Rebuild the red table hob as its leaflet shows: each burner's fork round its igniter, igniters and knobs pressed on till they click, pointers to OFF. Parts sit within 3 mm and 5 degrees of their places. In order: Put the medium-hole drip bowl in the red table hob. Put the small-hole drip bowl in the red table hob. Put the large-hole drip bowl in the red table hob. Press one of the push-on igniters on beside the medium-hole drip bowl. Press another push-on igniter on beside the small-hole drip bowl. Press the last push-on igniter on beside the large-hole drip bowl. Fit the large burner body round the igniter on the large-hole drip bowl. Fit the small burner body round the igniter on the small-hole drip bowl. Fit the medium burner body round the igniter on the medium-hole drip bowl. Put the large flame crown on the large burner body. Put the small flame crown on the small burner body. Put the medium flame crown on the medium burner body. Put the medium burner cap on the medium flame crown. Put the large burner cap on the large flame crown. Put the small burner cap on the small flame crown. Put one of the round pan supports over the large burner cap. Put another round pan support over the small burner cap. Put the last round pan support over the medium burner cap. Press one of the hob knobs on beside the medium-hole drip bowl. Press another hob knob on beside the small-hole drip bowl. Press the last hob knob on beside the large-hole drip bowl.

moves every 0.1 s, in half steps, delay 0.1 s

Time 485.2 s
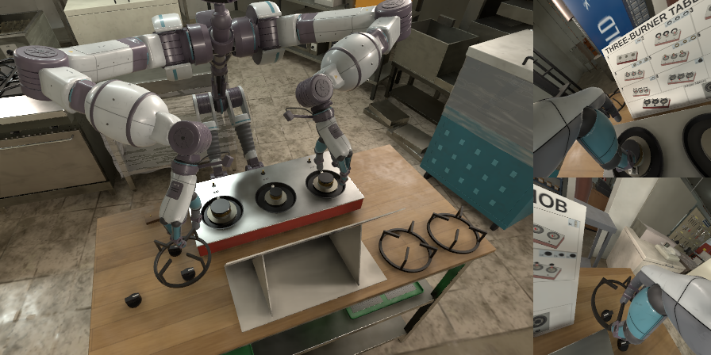C544 R447664376501600499457500410024t522528653i524588655m509556579e352588444 L554665424501600500444500583041t522484654i522399655m508446593e609591537

R493466607 L602502457499556501500t500498500i500504500e534524569
R510472608t505529493 L592504440499558501500e518524535
R527474603 L584506425497556503500t500499500i500503500e506522503
R554482591 L576512414497552503500t500490499i501511499m500500497
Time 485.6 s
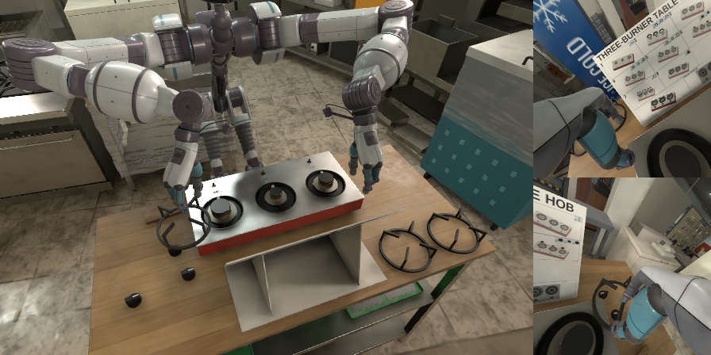C544 R448658398501600499457500410024t524528653i524588655m509556579e348584448 L574665413501600500482500598038t522482654i522402655m508446593e613596544

R575490578 L566512406499548501500t500500499i500501500m501500500
R590508562 L555516400499544501500t500501500m500500501
R587526545e593488466 L549518397499540501500i499495500e468540415
R565540527t502528492i503471492 L545520396499538501500e454544406
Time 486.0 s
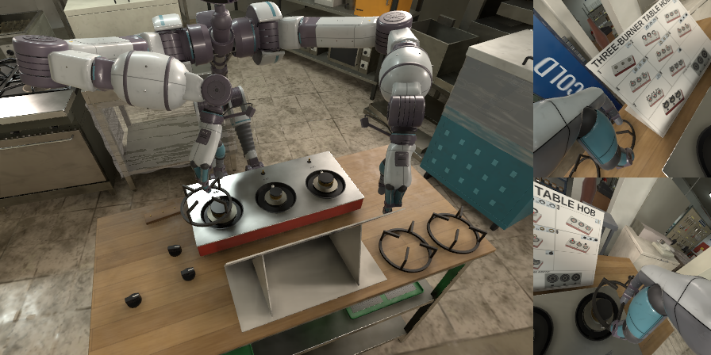C544 R464659412500600500457500410024t524528653i524588655m509556579e363581442 L587668393501600500515500599036t522481653i522404655m509446593e609603530

R535542514500500500500 L540522395499536501500e441550394
R511530506 L529528405497530500500
L522530417497526500500
L518534434497520500500
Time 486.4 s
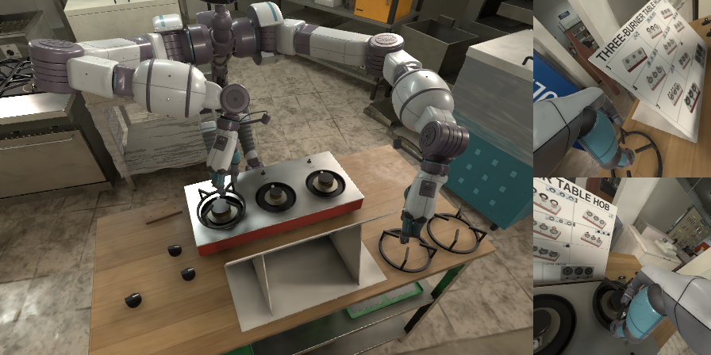C544 R469665413500600500456500410023t524529653i522589655m509556579e369583439 L595674374500600500538500593037t522481653i521403654m508446593e595614508

L512542454499514499500
Rt501527492i505470491 L505538473
L500518489
hold
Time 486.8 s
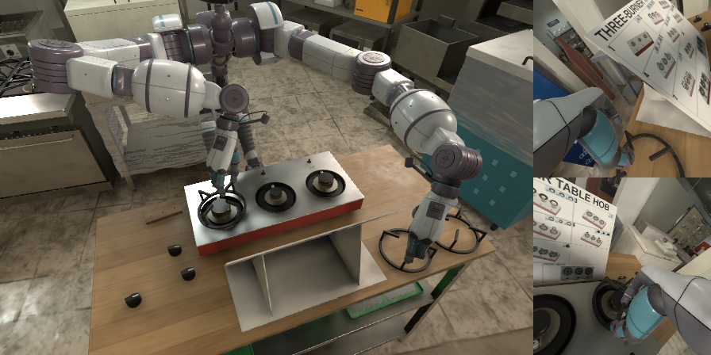C544 R469665413500600500457500410023t524529653i522589655m509556579e369583439 L597681367500600500543500590037t522481653i521403654m508446593e586621498

hold
hold
hold
R501502501494496503500t500527493
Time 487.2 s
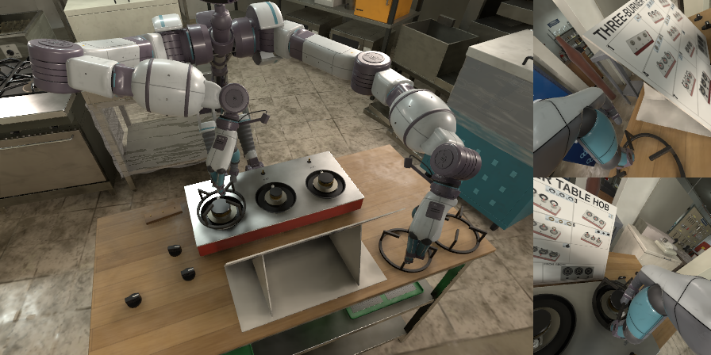C544 R469665414500600500457500410023t524529653i522589655m509556579e369583439 L597680367501600499543500590037t522481653i521403654m508446593e586620499

R501506504490490504500 L500502500
R501510504 L500512500
R501512501 L500522500
R500516500 L500530500
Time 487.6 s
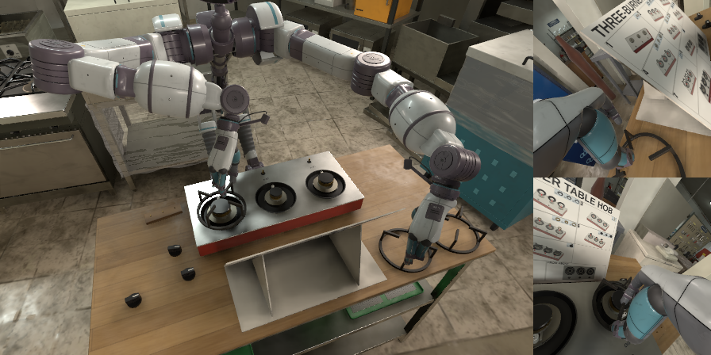C544 R469667414499600496461496408023t522528653i522589655m509556579e370583439 L597683367501600499543500590037t522481653i521403654m508446593e586622498

R500516500 L500530500
R500516500 L500524500
R500514500 L500512500e497500497
L500504503
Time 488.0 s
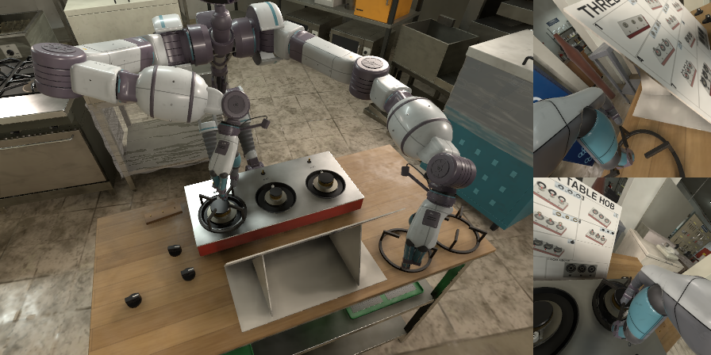C544 R469671414499600496461496408023t522528653i522588655m509556579e370585438 L597688367501600499543500590037t522481653i521403654m508446593e585624498

hold
L500502500
hold
Lt500497500i500501500
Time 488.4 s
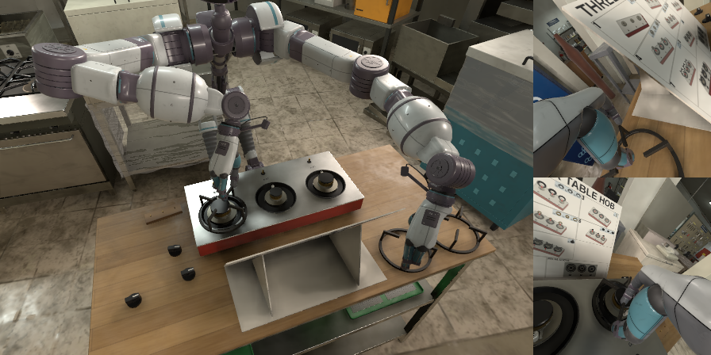C544 R469671414499600496461496408023t522528653i523588655m509556579e370585438 L597688367501600499543500590037t522481653i521403654m508446593e585624498

R500498500 Lt500493500i501505500
R500494500
R500494500500504500500 Lt500495500i500504500
R501496499500510500500 Lt500501500i500504500
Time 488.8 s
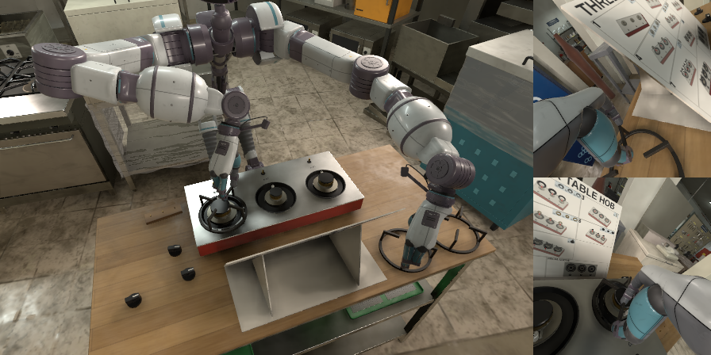C544 R469671414499600496460496409023t522528653i523588655m509556579e370585438 L597688367501600499543500590029t522476654i522408654m508446593e585624498

R501502499 Li500504500
R501506499 Li500504500
R500504500499500501500 Li500504500
Lt500498500i499500500
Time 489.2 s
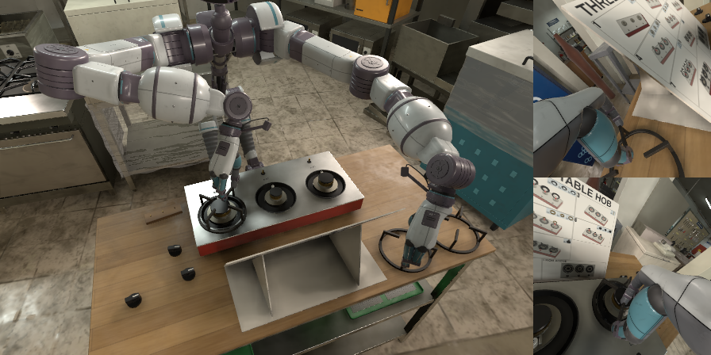C544 R469671414499600496457496410024t522528653i523588655m509556579e372585438 L597688367501600499543500590028t522477653i522411655m508446593e585624498

Lt500488498i501510498m500500498
Lt501478495i503520495m500501496
Lt502472493i504526493
Rt504528492 Li504526493m500500496
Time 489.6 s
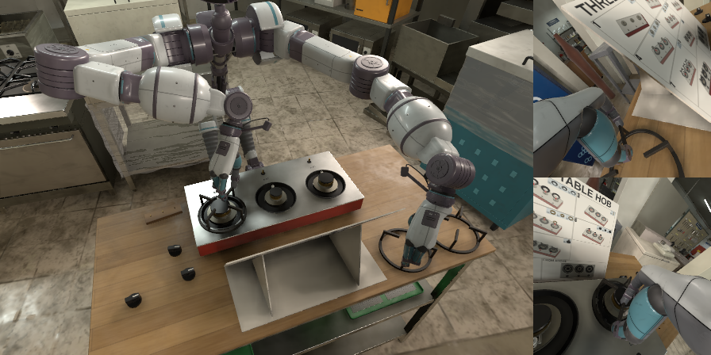C544 R469671414498600496457495410024t522528653i523588655m509556579e372585438 L597688367501600499543500590023t522473653i522413654m509446590e585624498

Lt502472493i504527492m500500496
Lm500500496
R500504500t502521495i503478494 Lm500500496
Rt500507499i501492499
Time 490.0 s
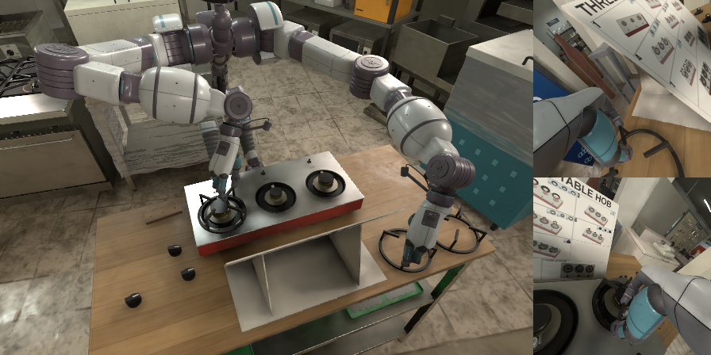C544 R469671414498600496457495410024t523528653i523588655m509556579e372585437 L597688367501600499543500590023t522473653i522413654m509446585e585624498

Rt499500500i500501500 Lm500500496
Rt499500500
Rt500500499i500501500 Lm500499497
Ri500501500
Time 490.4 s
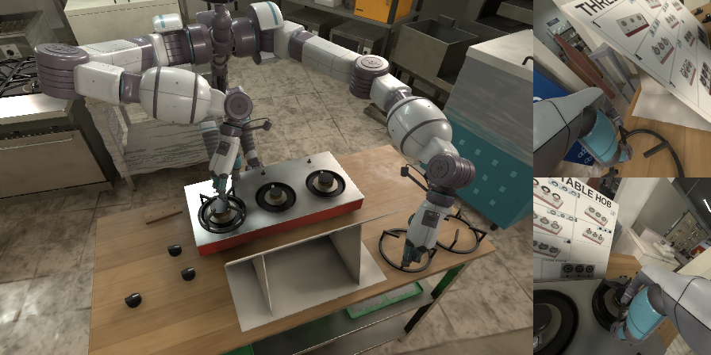C544 R469671414498600496457495410027t522525653i522590655m509556579e372585437 L597688367501600499543500590024t522473653i522413654m509445580e585624498

Rt500498500i500503500
Rt500494500i499507500m500499504 Lm500499499
Rt499493501i499509500m500498508
Rt499496500m500498509
Rt499500500i499505500m500500508
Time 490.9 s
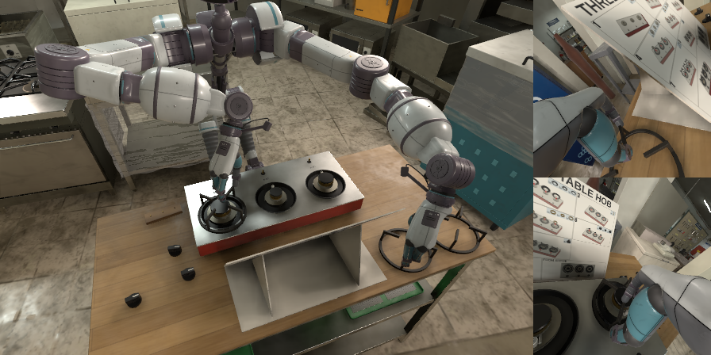C544 R469671414498600496457495410036t522519653i522597655m509554586e372585437 L597688367501600499543500590024t522473653i522413654m509444579e585624498

Rt500501500m500500506
Rt500501500
Ri499501500m500500502
Ri499500500
Ri500499500
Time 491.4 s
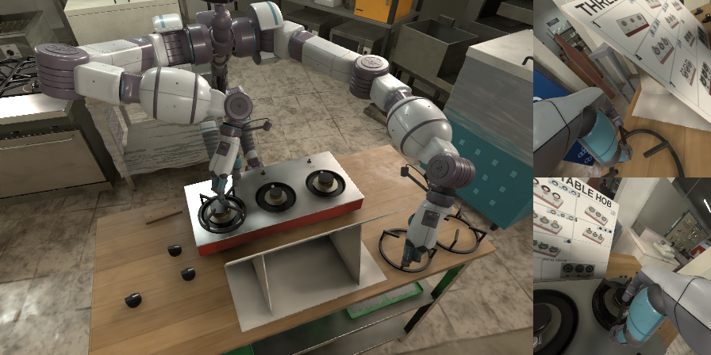C544 R469671414498600496457495410036t521520653i521598655m508554592e372585437 L597688367501600499543500590024t522473653i522413654m509444579e585624498

hold
R500500500i500498500 L500496500
R500484500 L500480500
R499466499501498499500i500498500 L500458503
R489454485500484500500 L497428511
R480454469500468500500i500499500 L492408524
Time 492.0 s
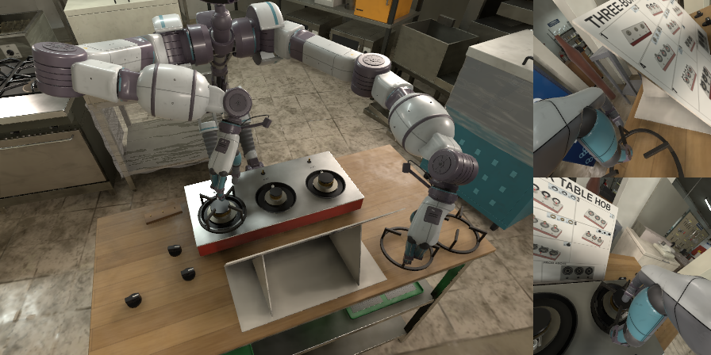C544 R469666412498600496461496408035t521520653i521597655m509554592e369583439 L597681368501600499543501590025t521474653i522413654m509444579e587620500

R469468452500454500500e415496532 L484400539e545440548
R461486438499444499500e399512538 L478408556e554440564
R455500425499440499500 L473420571e559448579
R451510417499440499500 L468432581e558458583
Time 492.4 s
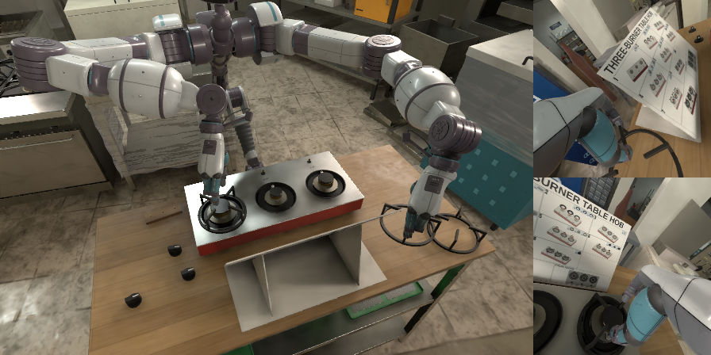C544 R462662400499600496497496400035t521520653i521596655m509554592e350585446 L592661378501600498543501590025t521474653i522413654m509444579e599608514

R450520413497442497500 L464444588e553460587
R448526412497448497500 L457454592e548468584
R447534410497462497500 L448464591e539474578
R450538410497476497500 L440472588e532476573
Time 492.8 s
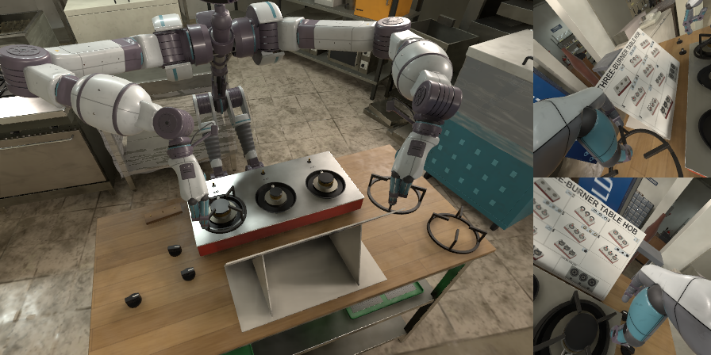C544 R452667382501600496533496406035t521520653i521596655m509554592e336593452 L583651397501600498543501590025t521474653i522413654m509444579e609601532

R451548415497488497500 L429480579
R455556419 L418486570
R459570429 L406496557
R466574439 L399500541e498482504
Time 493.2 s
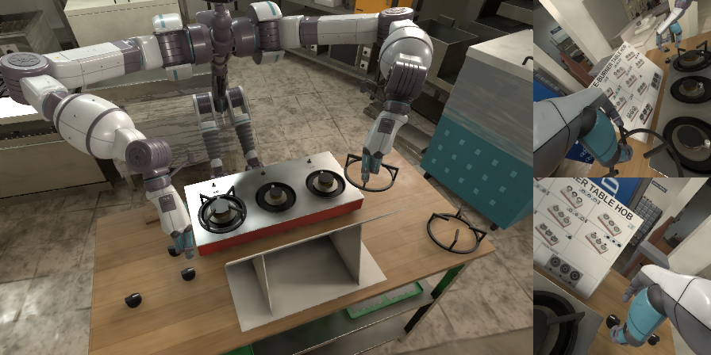C544 R443678365502600495538495408035t521520653i521596655m509554592e335599451 L566648412501600498543502590025t521474653i522413654m509444579e614599543

R478568461 L394504524t504472493i504526493e492480488
R488556481 L392506510e484484468
R496530493 L390510498e478482455
R499512499 L390512490e472480447
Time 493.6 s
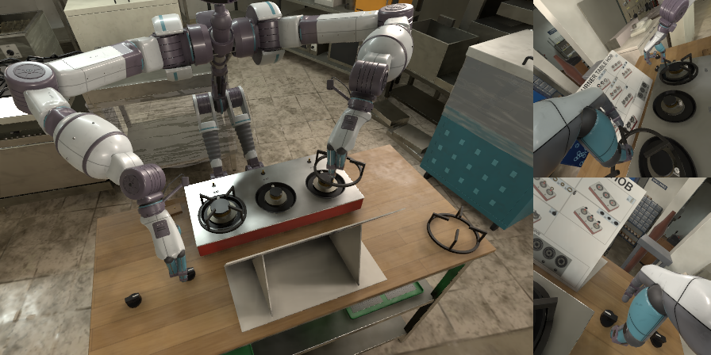C544 R440690360502600495538495408035t521520653i521596655m509554592e337604450 L544650415501600499543501590025t523474653i522414654m509444579e611595538

L392512483e467484438
L393516479e463488433
L396520473501500501500e457488430
L398522472e453490429
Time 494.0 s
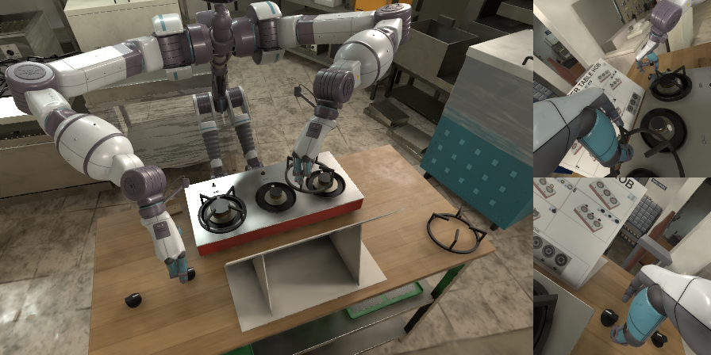C544 R440690359502600495538494408035t521520653i521596655m509554592e337604450 L521654410500600499543501590025t523474653i522414654m509444579e603592524

L402526471e450494429
L409530472
L431534479
L455534487
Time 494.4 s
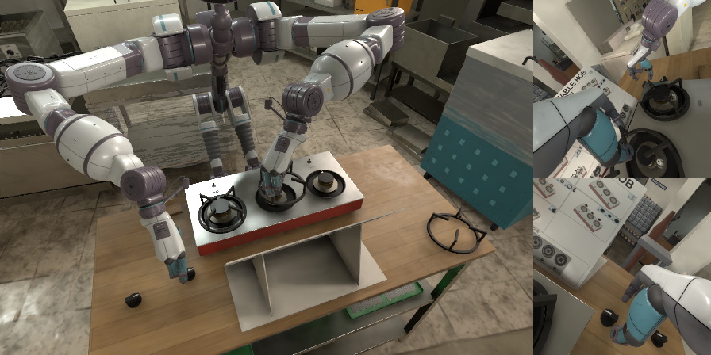C544 R440690359502600495538494408035t521520653i521596655m509554592e337604450 L502660404500600499544501590025t523474653i522414654m509444579e593592510

L482522495
L496506498
hold
hold
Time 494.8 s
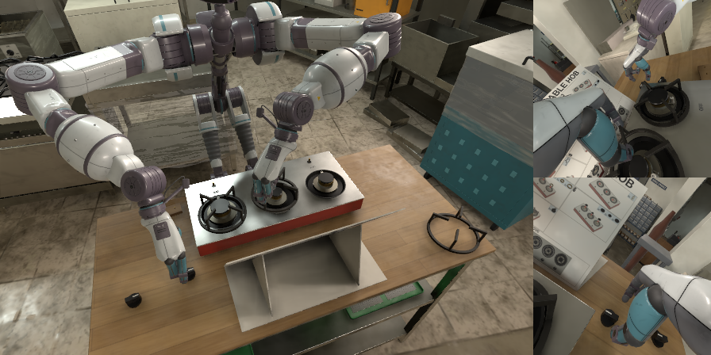C544 R440690359502600495538494408035t521520653i521596655m509554592e337604450 L500663403499600499543501590025t523474653i522414654m509444579e592594508

L500504500504502499500
L501508499507504499500
L501512499507504499500t501471493
L501512499e495500494
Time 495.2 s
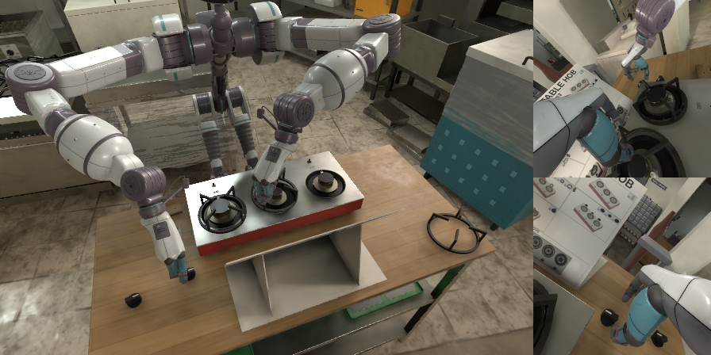C544 R440690359502600495538494408035t521520653i521596655m509554592e337604450 L500665403500600502545498589025t523474653i522413654m509444579e591595507

R500500500 L500514500e496500496
L500514500e497502497
Re504490499 L499516501
L499516501
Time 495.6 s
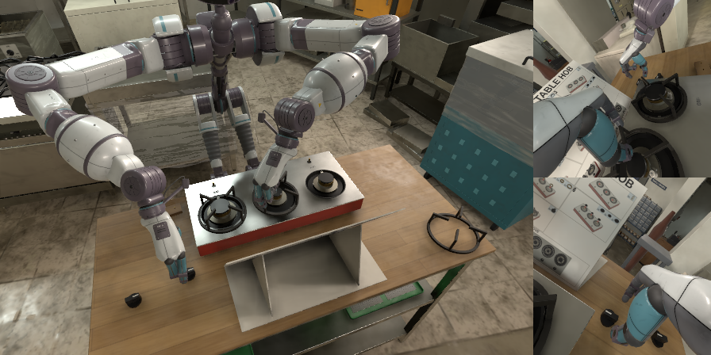C544 R440690359502600495538494408035t521520653i521596655m509554592e337604450 L500669403500600503545498589024t522474653i522413654m509444579e591596507

L500506500
hold
hold
hold
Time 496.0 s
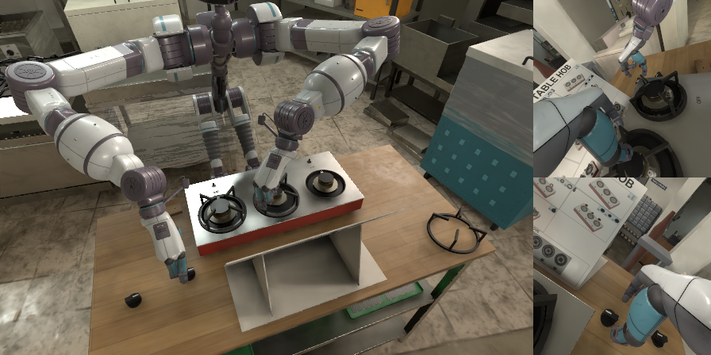C544 R440690359502600495538494408035t521520653i521596655m509554592e337603450 L500670403500600502545498589024t522473653i522413654m509444579e591596507

L500496500
L500492500501498499500
L500492500500496500500
L499496501500496500500
L500502503
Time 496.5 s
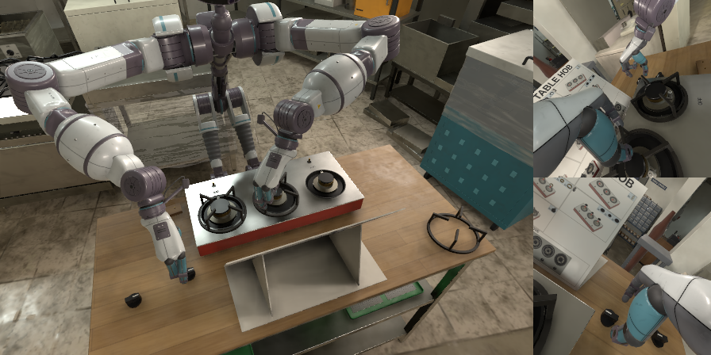C544 R440690359502600495538494408035t521520653i521596655m509554592e337603450 L500669403500600502544498590024t522474653i522413654m509444579e591595507

L500504500
L500504500
hold
hold
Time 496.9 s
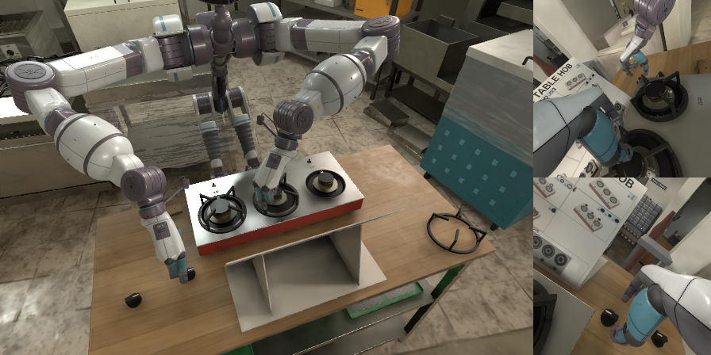C544 R440690359502600495538494408035t521520653i521596655m509554592e337603450 L500670403500600502543498590024t521473653i522413654m509444579e591596507

L500502500t501486497i502514497
Lt501500500i500501500
Lt500501500i500499500
hold
Lt500501500i500500499
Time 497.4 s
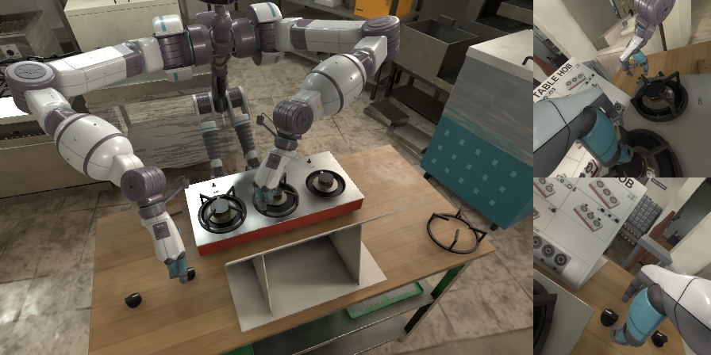C544 R440690359502600495538494408035t521520653i521596655m509554592e337603450 L500670403500600503543497590028t521476653i522410654m509444579e591596506

Li500499500
Lt500505500i499496500m500500501
Lt500507500i499493500m500501506
Lm500502509
Lt500504500i500498500m500501509
Lm500500507
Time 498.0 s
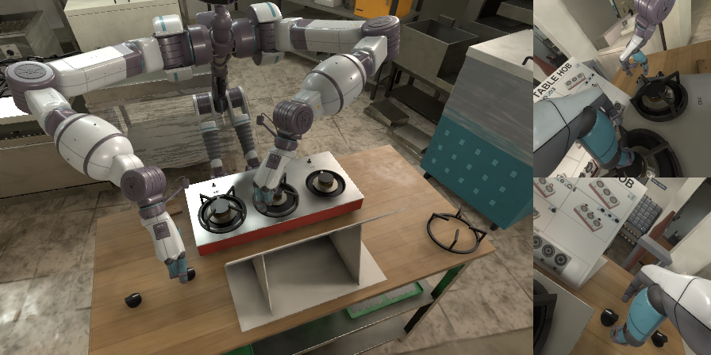C544 R440690359502600495538494408035t521520653i521596655m509554592e337603450 L500670403500600503543497590036t521481653i521404654m509446586e591596506

hold
Lm500500503
Lt500500499
Lt500499500
L500490500t500501500i500498500
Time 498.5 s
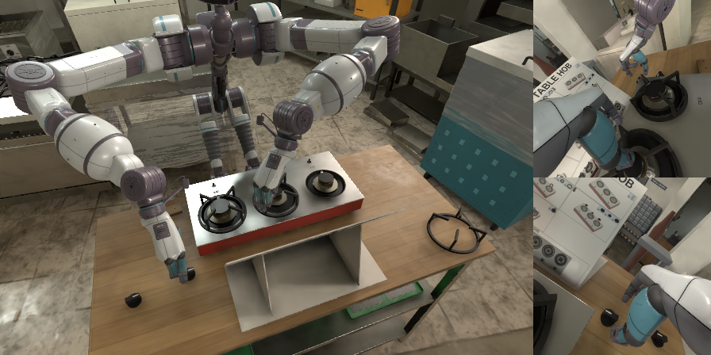C544 R440690359502600495538494408035t521520653i521596655m509554592e337603450 L500670403500600503543497590037t521482653i521404654m509446593e591596506

L500470500t500500501
L510452499500498500500t500499500
L530440497500494500500e511472520
Re500502500 L557440494500488500500e517468530
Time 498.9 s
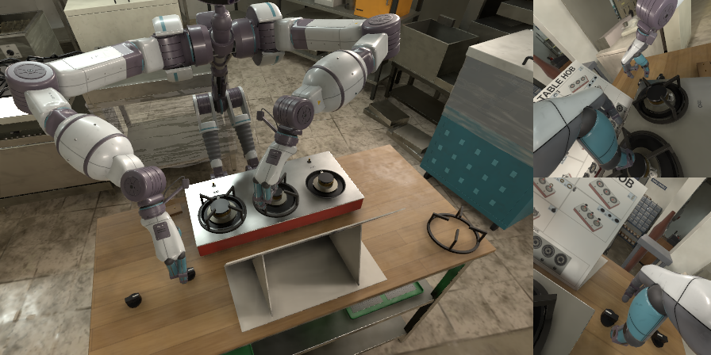C544 R440690359502600495538494408035t521520653i521596655m509554592e337603450 L501663403500600503542497591037t521482653i521403654m509446593e592592509

L584450491499478501500e527478541
L602470490500472500500e529486544
L611474487499470499500
L611480487499468499500
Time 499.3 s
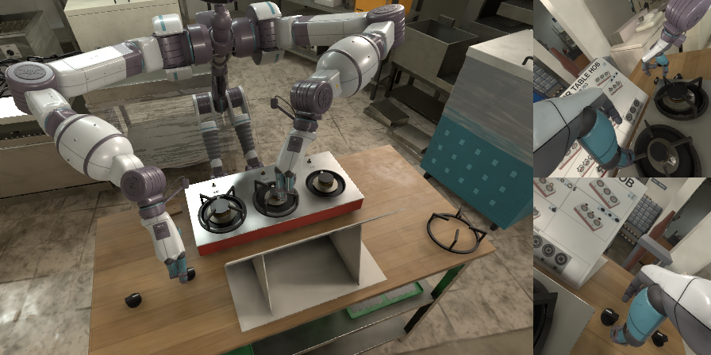C544 R440690359502600495538494408035t521520653i521596655m509554592e337603450 L520654401499600502527498596036t522481653i521403654m509446593e598588518

L609486489500468500500e524496538
L611490487500470500500e521496535
L611494487499472499500e519496532
L611498487500472497500
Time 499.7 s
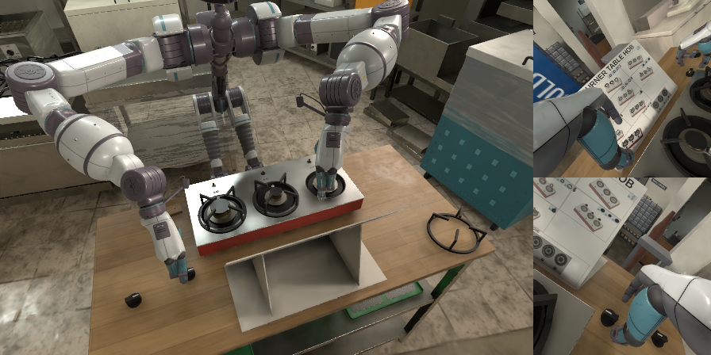C544 R440690359502600494538494408035t521520653i521596655m509554592e337603450 L543651399498600502505499600036t522481653i521403654m509446593e603588525

L612500486500470497500
L611502487499470499500e513506520
L611506487499470499500e511504517
L611506487499470499500e508506512
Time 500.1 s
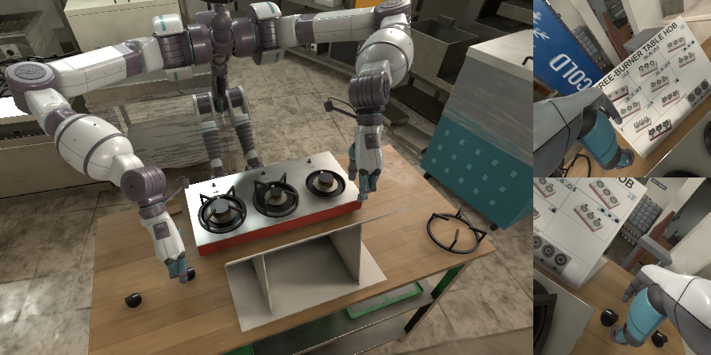C544 R440690359502600495538494408035t521520653i521596655m509554592e337603450 L567651396498600501483499599036t522481653i521403654m509446593e606589530

L611510487499470499500e505506506
L610510486500470497500e503506503
L611512487499470496500e501506499
L611518487499472496500e500510494
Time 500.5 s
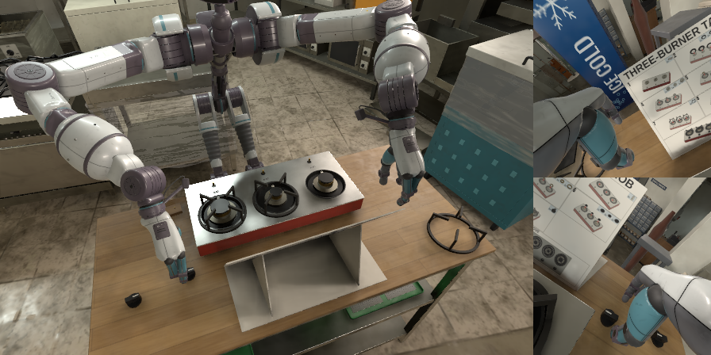C544 R440690359502600494538494408035t521520653i521596655m509554592e337603450 L591653394498600501462499593036t522481653i521403654m509446593e607591531

L610518486499470499500e499510496
L608522487499470499500e496516484
L608522487499470499500e494514481
L608528487500470497500e490518474
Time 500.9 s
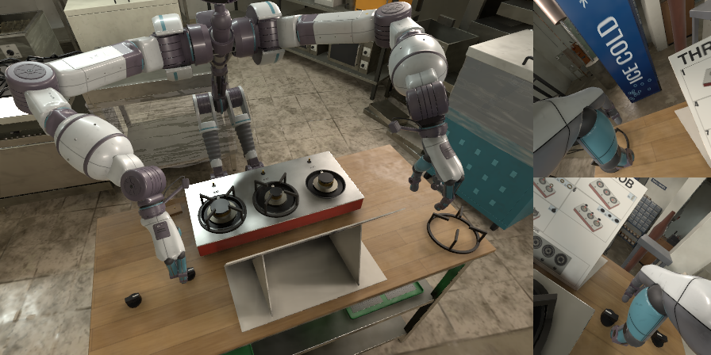C544 R440690359502600494538494408035t521520653i521596655m509554592e337603450 L614657392499600500443499582036t522481653i521403654m509446593e606594528

L607530486499470496500e487520468
L604536486499470496500e483522461
L602544487500468497500e478528458
L597550487500468497500e472536452
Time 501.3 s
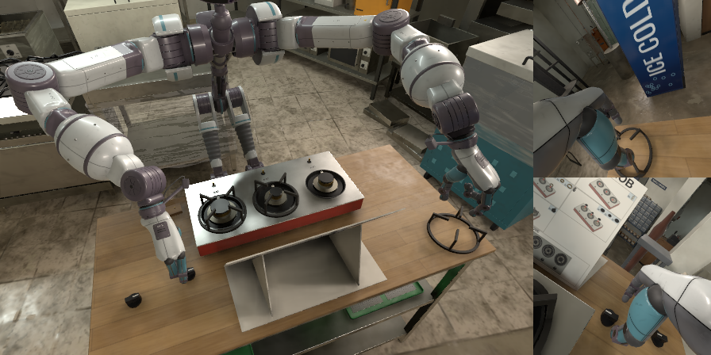C544 R440690359502600494538494408035t521520653i521596655m509554592e337603450 L637663389499600500427499568036t522481653i521403654m509446593e602599521

L587564488499468496500e470542446
L568566489499476496500
L541560492499486496500
L519548496
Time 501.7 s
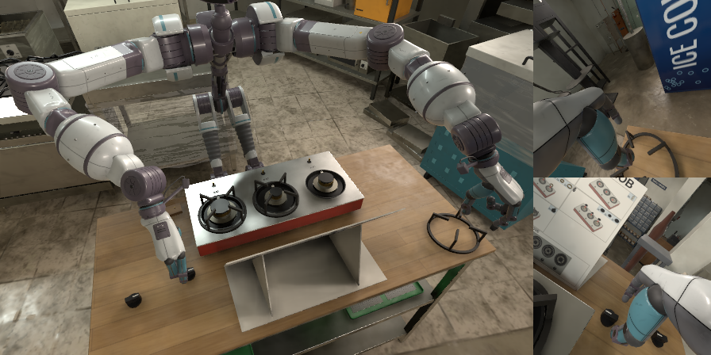C544 R440690359502600494538494408035t521520653i521596655m509554592e337603450 L654676387499600500415500552036t521481653i521403654m509446593e597608511

hold
hold
hold
L499502499500500500500
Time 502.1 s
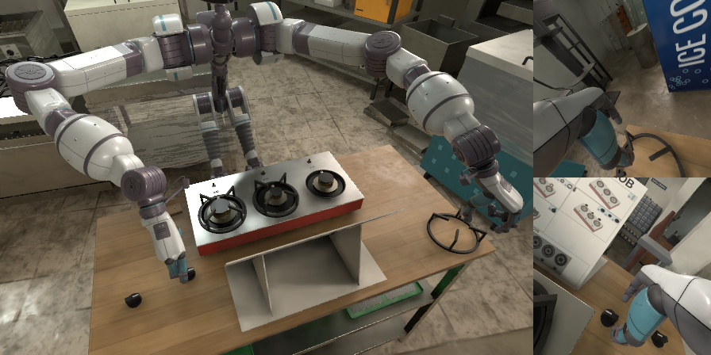C544 R440690359502600495538494408035t521520653i521596655m509554592e337603450 L655680387501600499414501551036t522481653i521403654m509446593e596610511

hold
L500502500
hold
L499500501
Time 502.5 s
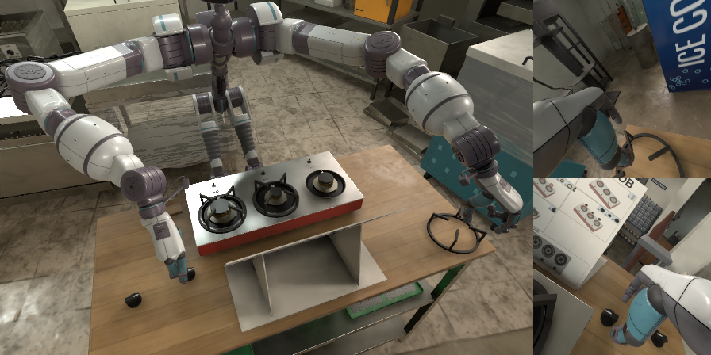C544 R440690359502600495538494408035t521520653i521596655m509554592e337603450 L655680387501600500414501551036t521481653i521403654m509446593e596610510

L499510501
L500522500
L501528501
L500528500
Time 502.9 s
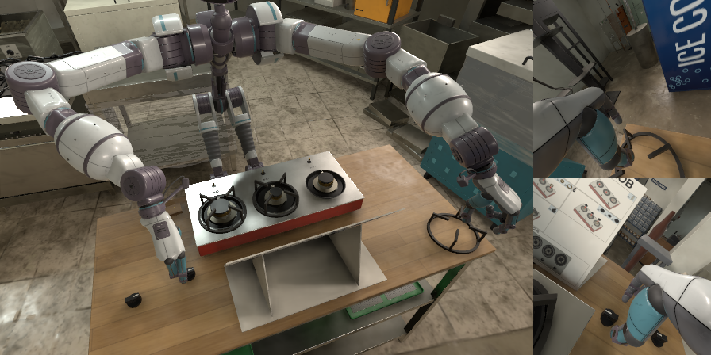C544 R440690359502600495538494408035t521520653i521596655m509554592e337603450 L655683387501600500414501551036t522481653i521403654m509446593e597612510

L500522500
L500516500
L500506500
hold
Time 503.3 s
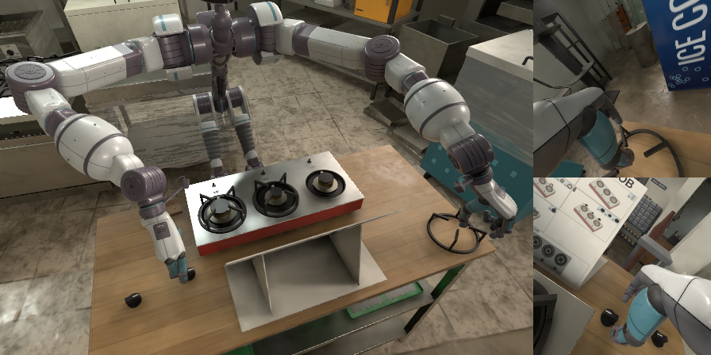C544 R440690359502600495538494408035t521520653i521596655m509554592e337603450 L655687387501600500414501551036t521481653i521403654m509446593e596614510

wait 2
Lt500498500i500501500
Lt500495500i500504500
hold
Lt500496500i500505500
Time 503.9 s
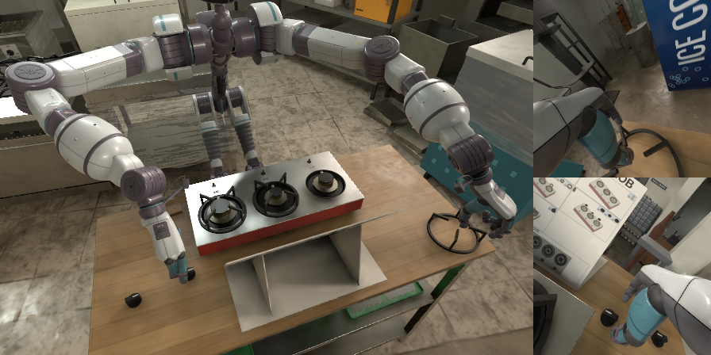C544 R440690359502600495538494408035t521520653i521596655m509554592e337603450 L655687387501600499414501551031t522477653i522406654m509446593e596614510

Lt500497500i501504500
Lt500497500i501504500
Lt500497500i500504500
Lt500496500i500504500
Lt500496499
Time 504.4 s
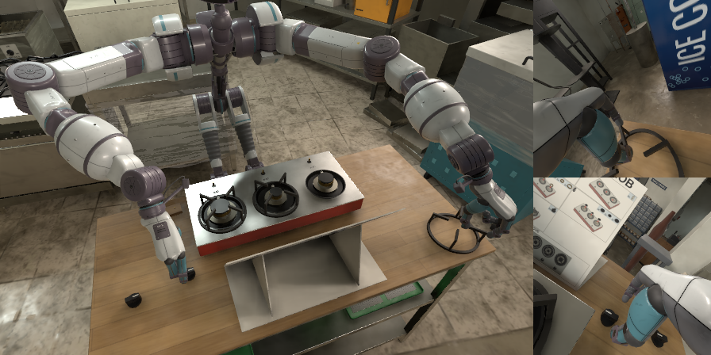C544 R440690359502600495538494408035t521520653i521596655m509554592e337603450 L655687387501600499414501551025t521474653i522410655m509446593e596614510

Lt501485497i502514497m500500497
Lt502475494i503524494m500501496
Lt502474493i504526493m500500496
Lt502472493i504527493m500500496
Lm500500496
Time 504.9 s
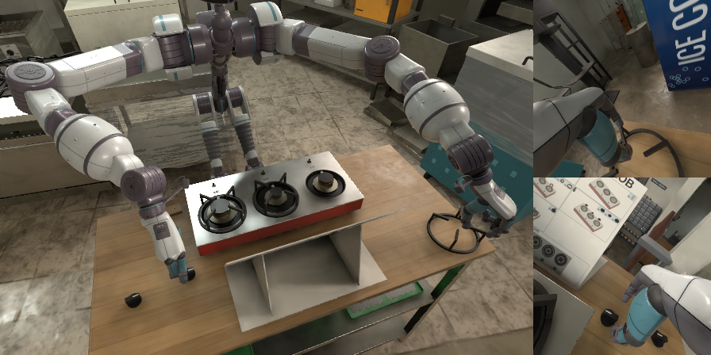C544 R440690359502600495538494408035t521520653i521596655m509554592e337603450 L655687387501600499414501551023t521472653i522412654m509446588e596614510

Lm500500496
Lm500500496
hold
Rt500501500i500498500 L500496500m500500496
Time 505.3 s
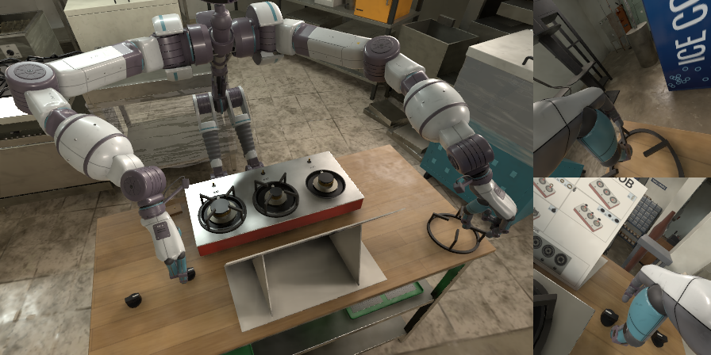C544 R440690359502600495538494408035t521520653i521596655m509554592e337603450 L655687387501600499414501551023t521472653i522412654m509446583e596614510

Rt500505500i501494500 L500480500
Rt500508500i501491500 L496458501e504474507
Rt500510500i501490500 L478430509m500498498e513450520
Rt500510500i501490500 L457416518500498500500e521440538
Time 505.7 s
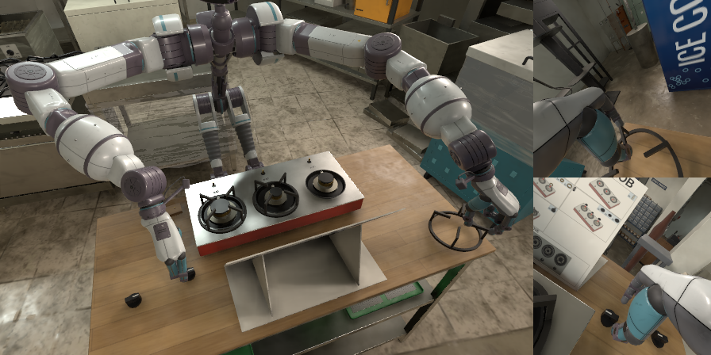C544 R440690359502600495538494408023t521527653i522588655m509554592e337603450 L653680388501600499414501551023t521472653i522412654m509446579e598608512

Rt500508500i501495500 L434412528e528436548
Rt500503500i501496500 L417426533501498501500e525442553
Rt500499500i500499500 L407440537e522450548
Rt500505498i500492498m500500499 L401454540503498503500e517454545
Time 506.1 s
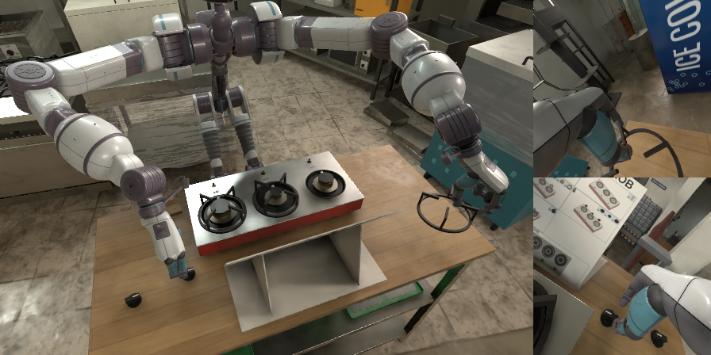C544 R440690359502600495538494408014t521534653i523581655m509554592e337603450 L637665394502600498413503550024t521472653i522412654m509444578e603596523

Rt500501500i500499500m500500501 L396458541
Rt500502500i500498500m500500501 L394462541503498503500
Rt501508498i501493498m500500498 L392470542503496503500e506474524
Rt500500501i500502500m500501500 L392476542e502474517
